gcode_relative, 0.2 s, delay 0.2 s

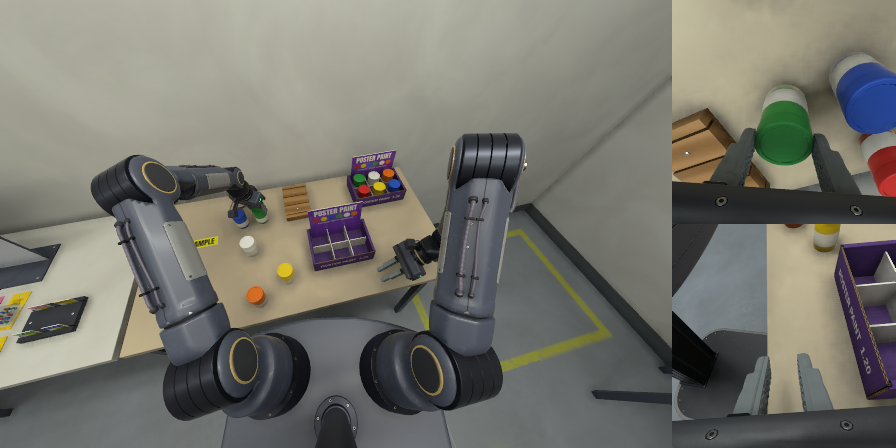R 324 -162 98, -16 73 -66, 98 22 0, 24. L 618 298 84, 24 -8 -97, 30 95 0, 51. Base. Head -1 55. Camera 46 -1 788, 57 -1 -82, -2 -100 0

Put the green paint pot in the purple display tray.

T2 G91 G1 X-29.8 Y-40.3 Z16.8 A0.0 B0.2 C5.6 S41.3
